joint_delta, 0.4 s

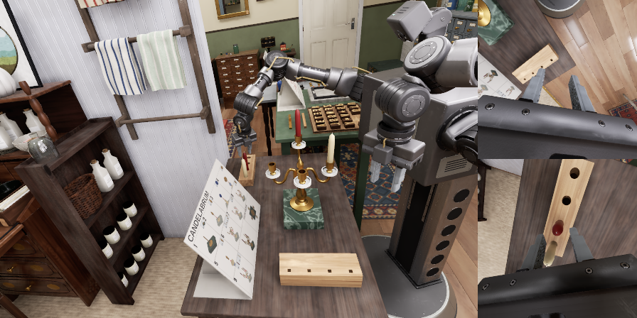R joints 114 31 -135 88 -69 10 40, 587 -399 150, 6 -26 -96, -98 -21 -1, 41. L joints 153 42 -116 138 -66 44 -152, 339 259 361, -1 -3 -100, -40 92 -2, 41. Torso joints 658. Base. Camera 718 703 780, -8 -86 -51, -97 18 -15

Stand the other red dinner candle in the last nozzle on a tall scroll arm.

R442514521471509461479468 L499501500501500499500500
